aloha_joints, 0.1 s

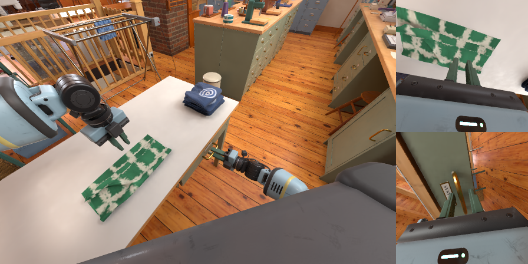R joints 33 36 -37 83 -17 19 -41, 530 -194 702, 75 65 -16, -13 -10 -99, 32. L joints 115 37 -92 98 92 -84 -74, 519 160 920, -1 -7 -100, 71 -71 5, 18. Torso joints 413. Base. Head -15 50. Camera 185 -20 1315, 62 -17 -77, -26 -97 0
[2.014, 0.648, -1.611, 1.710, 1.600, -1.466, -1.298, 0.16, 0.571, 0.636, -0.654, 1.441, -0.291, 0.325, -0.718, 0.29, 0.413, 0.000, 0.000, 0.000, -0.261, 0.873]

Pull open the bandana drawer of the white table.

[2.014, 0.649, -1.611, 1.711, 1.600, -1.465, -1.297, 0.16, 0.599, 0.614, -0.670, 1.415, -0.298, 0.319, -0.714, 0.29, 0.413, 0.000, 0.000, 0.000, -0.261, 0.873]
